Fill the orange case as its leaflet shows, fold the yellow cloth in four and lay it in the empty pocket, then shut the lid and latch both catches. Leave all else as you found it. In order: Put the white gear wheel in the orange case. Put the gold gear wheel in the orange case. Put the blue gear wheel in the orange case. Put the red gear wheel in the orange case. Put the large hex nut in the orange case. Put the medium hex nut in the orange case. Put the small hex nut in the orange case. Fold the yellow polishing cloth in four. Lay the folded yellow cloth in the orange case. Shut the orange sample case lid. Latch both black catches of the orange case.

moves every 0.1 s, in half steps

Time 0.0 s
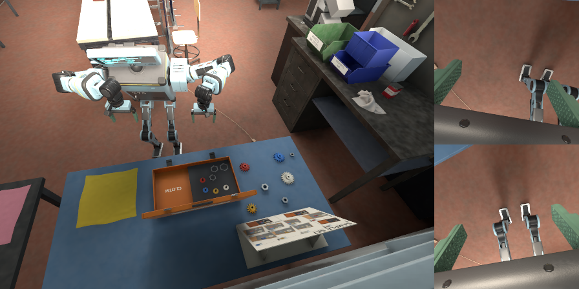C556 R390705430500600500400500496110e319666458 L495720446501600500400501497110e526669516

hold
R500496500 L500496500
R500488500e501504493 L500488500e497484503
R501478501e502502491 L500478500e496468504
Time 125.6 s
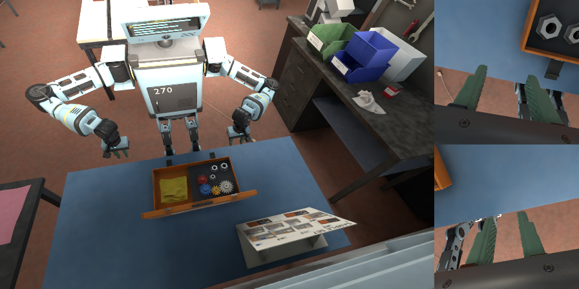C556 R394720382500600500403500477029e324653413 L542720406500600499403500477050e586673468

L489482474496500499500
L477462446493500499503
L470452426489500498500
L466448416487500496505
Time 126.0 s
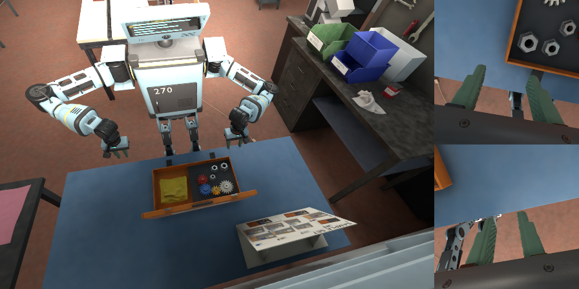C556 R394720382500600500403500477029e324653413 L536711393502600493403500477058e582672459

L464446412486500495500
L464446409483500495507
L463448411481500496500
L461450410481502496509
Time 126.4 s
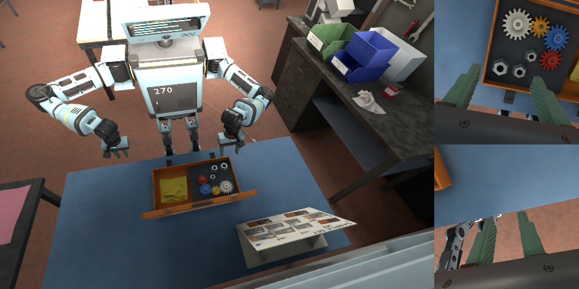C556 R394720382500600500403500477029e324653413 L528700374504598481403500477072e572669444

L462452408480502495500
L462452405479500494510e453468445
L462452405477500495500
L462452405476500494509
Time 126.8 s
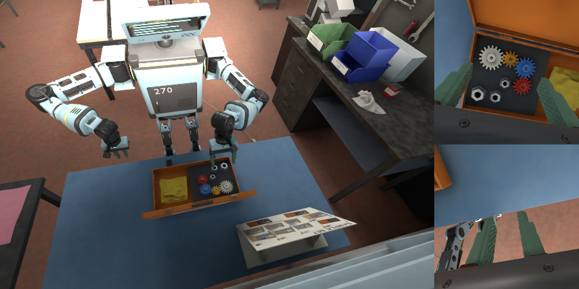C556 R394720382500600500403500477029e324653413 L520689353508594466403500477091e561663431

L462454405476500494500
L460456405477502495509
L458458407477502495500
L457458405476500494507
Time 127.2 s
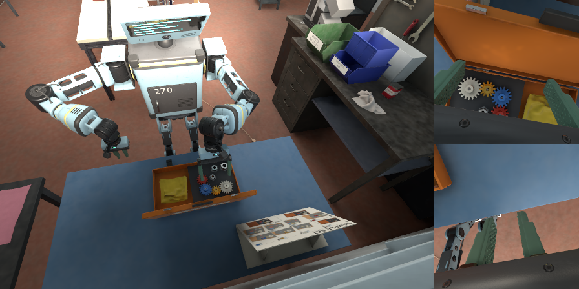C556 R394720382500600500403500477029e324653413 L510679332511586451403500478109e546657421

L454462406477500495500
L453468407477500495500
L456480421480500495500
L462490441486502498500
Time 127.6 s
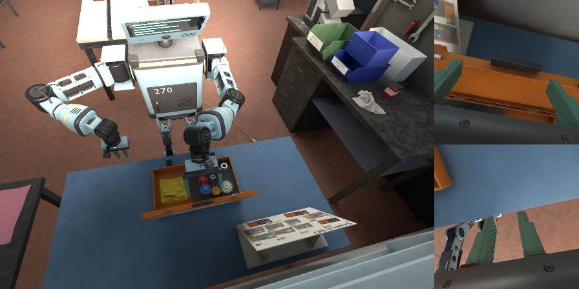C556 R394720382500600500403500477029e324653413 L500674314514578439403500478109e528651414

L479496467491502498500
L495498487496500499500
hold
hold
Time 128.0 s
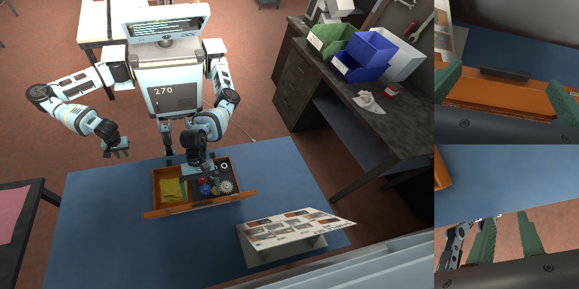C556 R394720382500600500403500477029e324653413 L499673311514577437402500478109e522650413

L501518493
L502536486
L504540484
L505534483500500500493
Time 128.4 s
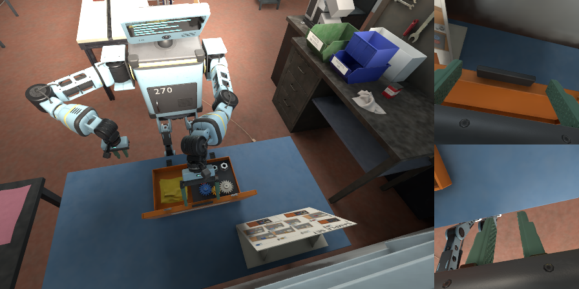C556 R394720382500600500403500477029e324653413 L499680308514577437402500478109e520652413

L504530484
L502526486
L502514491
L500506497
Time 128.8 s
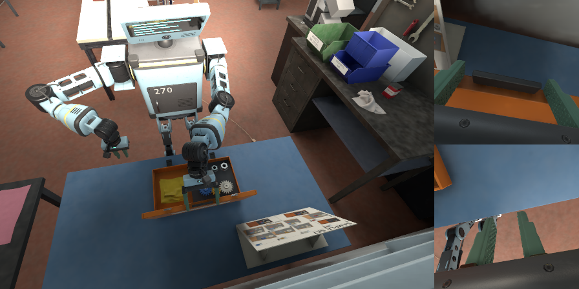C556 R394720382500600500403500477029e324653413 L500684306514577437402500478102e516653413

hold
L500500500500500500473
hold
hold
hold
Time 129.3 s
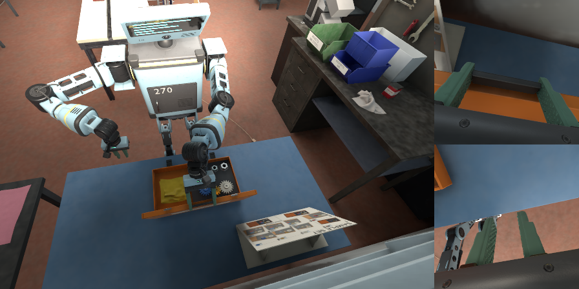C556 R394720382500600500403500477029e324653413 L500684306514577437402500478080e516653413

hold
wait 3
L495494528504500501500e538502506
L487488559507500501500e570508510
L482488581510502504500e574512514
